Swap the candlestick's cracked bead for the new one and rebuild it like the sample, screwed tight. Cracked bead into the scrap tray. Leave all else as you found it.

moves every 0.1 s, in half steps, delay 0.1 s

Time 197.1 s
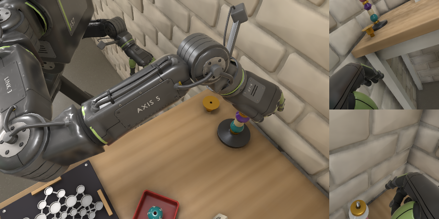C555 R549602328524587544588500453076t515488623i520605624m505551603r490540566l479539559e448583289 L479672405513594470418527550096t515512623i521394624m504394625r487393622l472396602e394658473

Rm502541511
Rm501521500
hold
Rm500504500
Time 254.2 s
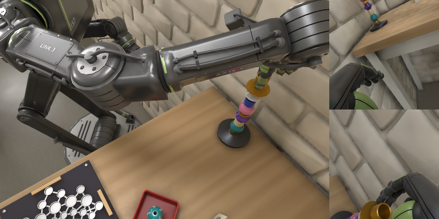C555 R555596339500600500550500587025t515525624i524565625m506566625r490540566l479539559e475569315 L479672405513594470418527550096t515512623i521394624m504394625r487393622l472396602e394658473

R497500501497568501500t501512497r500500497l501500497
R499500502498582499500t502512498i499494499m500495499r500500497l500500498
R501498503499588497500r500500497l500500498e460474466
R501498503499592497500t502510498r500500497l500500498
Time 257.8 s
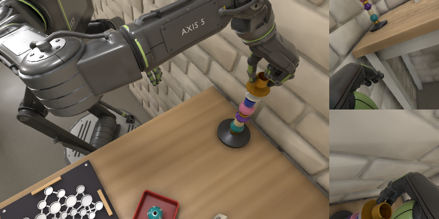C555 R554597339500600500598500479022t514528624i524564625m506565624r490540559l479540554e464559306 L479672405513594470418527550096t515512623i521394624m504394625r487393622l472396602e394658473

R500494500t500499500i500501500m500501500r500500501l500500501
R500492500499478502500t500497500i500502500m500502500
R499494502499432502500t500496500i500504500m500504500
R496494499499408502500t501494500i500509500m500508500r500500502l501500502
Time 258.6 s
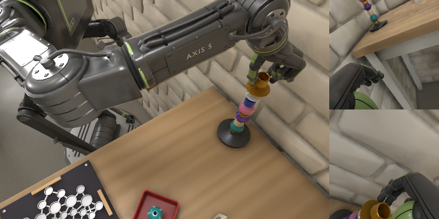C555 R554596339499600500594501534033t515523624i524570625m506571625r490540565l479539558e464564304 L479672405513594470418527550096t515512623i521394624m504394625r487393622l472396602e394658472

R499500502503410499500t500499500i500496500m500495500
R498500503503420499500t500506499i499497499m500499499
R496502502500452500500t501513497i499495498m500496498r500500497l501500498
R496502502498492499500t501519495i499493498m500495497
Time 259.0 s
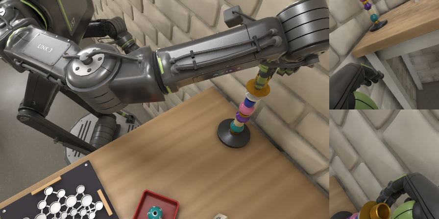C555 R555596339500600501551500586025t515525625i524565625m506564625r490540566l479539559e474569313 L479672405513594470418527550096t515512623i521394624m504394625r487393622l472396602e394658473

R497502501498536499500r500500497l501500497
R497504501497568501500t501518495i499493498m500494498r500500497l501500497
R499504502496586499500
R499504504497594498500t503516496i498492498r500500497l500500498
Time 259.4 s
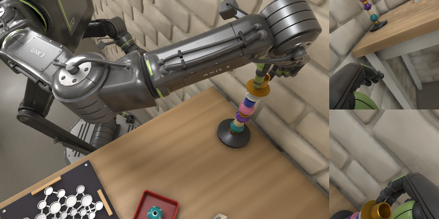C555 R554596339499600500575501566022t514528624i524565625m506565625r491540562l480539556e470569308 L479672405513594470418527551096t515512623i521394624m504394625r487393622l472396602e394658473

R499504502499596497500r500500497l500500498
R499504502499596497500e485464497
R501506503498598499500t504516496r500501498l500501498
R501506503498600499500
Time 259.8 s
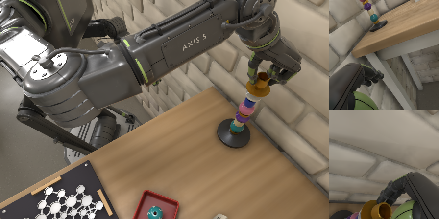C555 R554596339500600500600500501022t513527624i524565625m506565625r491540559l479539553e464564304 L479672405513594470418527550096t515512623i521394624m504394625r487393622l472396602e394658473

R499502502497580498500t502508498i500496499m500496499r500500499
R499498502498540499500t499500500i501500500m500499500r500499501l500499501
R499496502t500498500i500502500m500502500
R499496502t501496500i499505500m500504500
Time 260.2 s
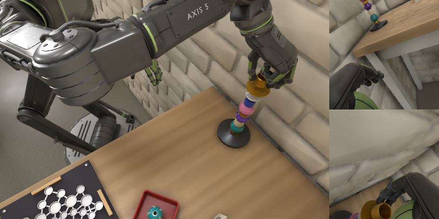C555 R554597339500600500591500458025t512526624i524565625m506566625r491540558l479539553e467559309 L479672405513594470418527550096t515512623i521394624m504394625r487393622l472396602e394658473

Rt502494500i499509500m500508500r500500502l500500502
Rt502494500i500507500r500500503l500500503
Rt501497500
Rr500500502
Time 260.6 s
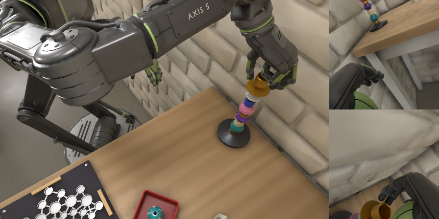C555 R555596339500600500591500458039t514520624i524573625m506573625r491539561l479539556e467559310 L479672405513594470418527550096t515512623i521394624m504394625r487393622l472396602e394658473

R499496502500474500500r499500502l500500502
R496496502499434502500e477514470
R496496499500410500500r500500502
R497494501502404501500r500500502l501500502
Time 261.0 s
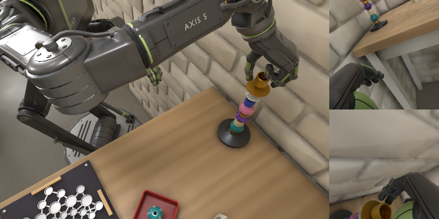C555 R554596339499600500598501479040t515519624i524574625m506574625r490539563l478539557e465560307 L479672405513594470418527550096t515512623i521394624m504394625r487393622l472396602e394658473

R499496502502404501500t500512500i500489500m500489500r500501502
R501498503503404499500t501504500i500498500m500498500
R498498503501406498500t500507500i500495500m500495500
R498498503500410500500t500499500i500495500m500495500
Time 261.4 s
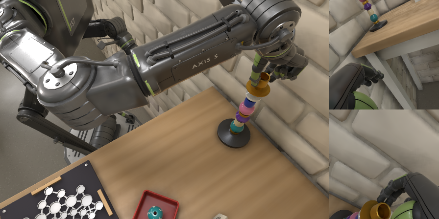C555 R555596339500600500583500556029t515525624i524569625m506569625r490540566l479539559e466568305 L479672405513594470418527550096t515512623i521394624m504394625r487393622l472396602e394658473

R498498503500420500500t500499500i500495500m500495500
R498502503500452500500t500501500i500499500m500500499
R496502502500490500500t501510498i499498499m500499499r500500499l500500499e504494508
R496502499498536499500t501517496i499496498m500496498r500500497l500500497
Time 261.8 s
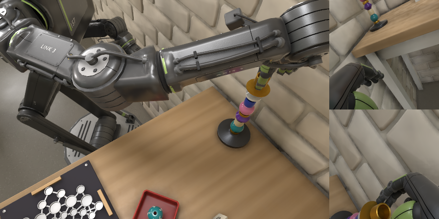C555 R555596339500600500550500587026t515524625i524565626m506565625r490540566l479539559e475570315 L479672405513594470418527550096t515512623i521394624m504394625r487393622l472396602e394658473

R497502501498570499500t501518495i499493498m500494498
R498502503498586499500t502513497r500500497l501500497
R499502504498592499500t503513497i499492498m500493498r500500497l501501497
R499502504498594499500t503515496i498491497m500492497e471466483
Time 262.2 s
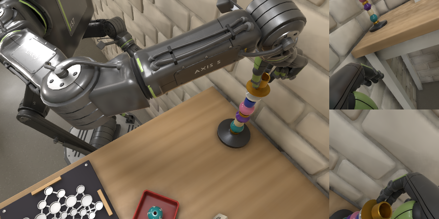C555 R554597339500600499586501551023t514528624i524565625m506565625r490540562l479539556e467568305 L479672405513594470418527551096t515512623i521394624m504394625r487393622l472396602e394658473

R501502503499594497500t504516496i498492498r500500497l500500498
R499502502499596497500l500500498
R499502502500600500500r500501497
R501498503498580499500t502508498i499496499m500496499r500500499
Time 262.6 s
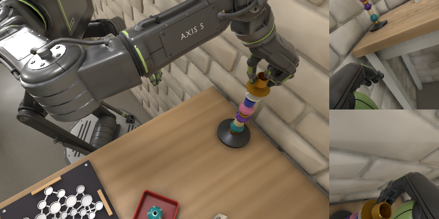C555 R554597339500600500599500483022t514528624i524565625m506565624r490540559l479540553e464561305 L479672405513594470418527550096t515512623i521394624m504394625r487393622l472396602e394658473

R501494503497540501500t500499500i500499500m500499500r500500502l500500501
R499492502499490502500t500498500i500502500m500502500r500500502e496494499
R497492501499446502500t501496500i500504500m500504500e482508476
R497494501500422500500t503508499i500497500m500498500r500500506l500499506e481524468
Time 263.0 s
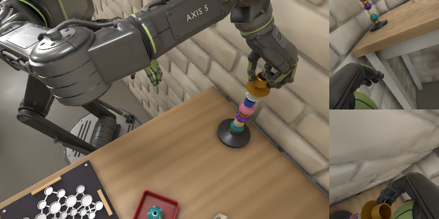C555 R555597339500600500595500468027t513524624i524566625m506566625r490540560l479540554e466558309 L479672405513594470418527551096t515512623i521394624m504394625r487393622l472396602e394658473

R496496502502414501500t503515497i499493499m500493499r500500503l500500503
R499498502502414501500t503520495i499490497m499490497r499501499l500501499
R499496502502414501500t501517495r500500497l501501497
R498498503500432500500t499517495r500500497
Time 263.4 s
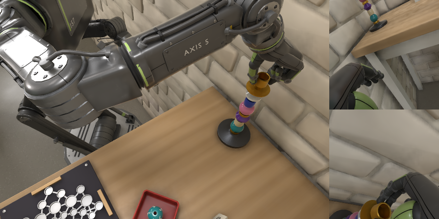C555 R554596339500600500595500530022t517528624i524565625m506565625r490541561l478540555e464564304 L479672405513594470418527551096t515512623i521394624m504394625r487393622l472396602e394658473

R499500504500466500500i499491498r500501497l501501498
R498502503500510500500t498517495r500501497
R498504503498554499500m500494498l500500498e482480491
R499506502498580499500r500501498l500500498
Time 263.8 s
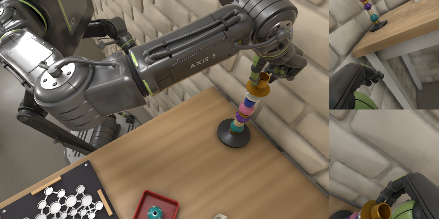C555 R554596339500600500591500542022t515528624i524564625m506565625r490541558l479541553e465567304 L479672405513594470418527550096t515512623i521394624m504394625r487393622l472396602e394658473

R500506500498588499500
R500506500498588499500
R501506498498590499500t504517496i498493498m500492497r499501499l500501499e517466533
R501502498498570499500t502508498i499497499m500496499r500501500
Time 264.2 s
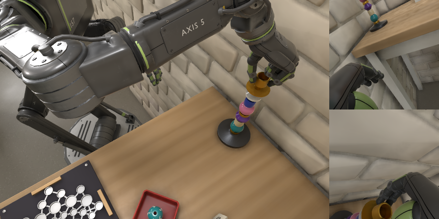C555 R554597339500600500598500480022t511528624i524563625m506566625r490542557l479541551e464561306 L479672405513594470418527550096t515512623i521394624m504394625r487393622l472396602e394658472

R498498499498536499500t501500500i501500500m500499500r500499500l500500501
R498496499500490500500t500498500i500502500m500502500r500499501l500499501
R498496499499440502500t501496500i500504500m500504500
R497496501499412502500t502494500i500509500m500508500r500500502l500500502
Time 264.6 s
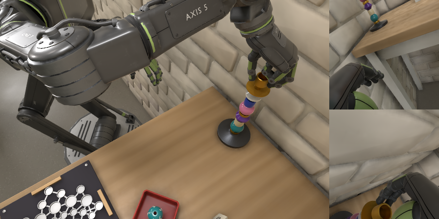C555 R555596339500600500593500464025t511526624i525564625m506567625r490542557l478541552e466558309 L479672405513594470418527550096t515512623i521394624m504394625r487393622l472396602e394658472

R497496501502404501500t503493500i500508500m500506500r500499504l500500502e488530475
R496496502502404501500t503505500i499496500m500495500r500499509l501498508
R498496503500404500500t502506500i499495500m500489500r500499507
R499498504500406500500t501503500i499499500m500499500
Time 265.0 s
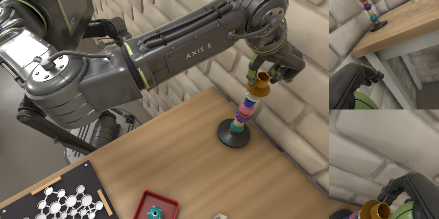C555 R554596339499600500592501539031t514523624i524569625m506569625r490540564l479539557e464564304 L479672405513594470418527551096t515512623i521394624m504394625r487393622l472396602e394658472

R499498502502408501500t501506499i500498499m500499499r499500500l500501500
R498498503503416499500t501513498i499495499m500497498r500500497l500500498
R498500503501448498500t501518495i499492498m500493497l501500497
R498502503t501516496m500495498r500500497l501500497
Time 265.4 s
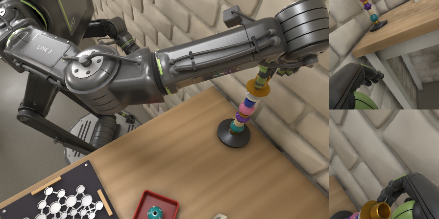C555 R555596339500600501552499586024t516527624i523566625m506566624r490540564l479539558e473569313 L479672405513594470418527551096t515512623i521394624m504394625r487393622l472396602e394658473

Rt500516495i499492498m500494498r500500497
Rt500515496r500500497l501500498
Rr500500497l500500498
Rl500500498
Rt500519494i499492498m500493498r500501497l500500498
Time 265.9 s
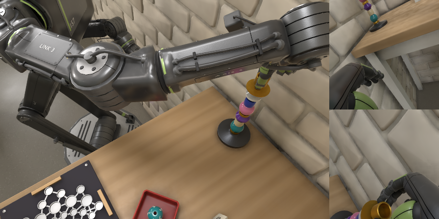C555 R555596338500600500549499587023t516528624i523566625m506565624r490540560l479539554e475569315 L479672405513594470418527551096t515512623i521394624m504394625r487393622l472396602e394658473

R499506504497512501500t500522493i499490498m500492498l500501498
R499510504497526501500i499490497m500492497e478500471
R499510502498542499500r500501498l500501499
R499510502498556499500t502523492l500501499
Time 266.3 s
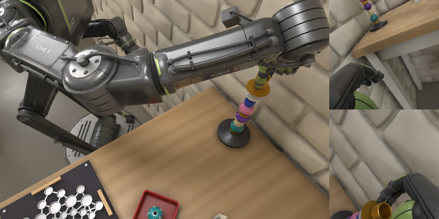C555 R554596339500600500560500580022t514528624i523565625m506565624r490541557l479540552e473569312 L479672405513594470418527550096t515512623i521394624m504394625r487393622l472396602e394658473

R501510503497562501500
R502508501497564501500t505523493m500490497r499502499l500501499
R502508501498564499500e475480481
R502508501498564499500e479476488
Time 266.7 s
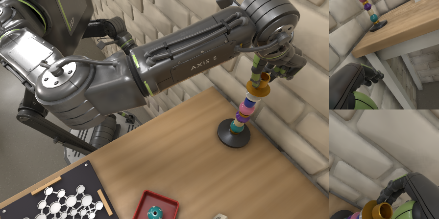C555 R554596339500600500588500547022t511528624i524564624m506566624r490543556l478541551e466567305 L479672405513594470418527550096t515512623i521394624m504394625r487393622l472396602e394658473

R502508501498564499500t508523493e488476497
R501508498498564499500e495476504
R501508498498564499500
R500508500498564499500
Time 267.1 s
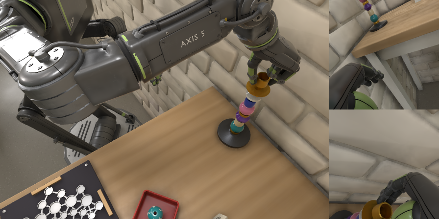C555 R554597339500600500600500502022t513528624i524564624m507566624r490543556l478542551e463562304 L479672405513594470418528550096t515512623i521394624m504394625r487393622l472396602e394658473

R500508500498564499500
R501508498498560499500t508523492
R501508498497538501500
hold
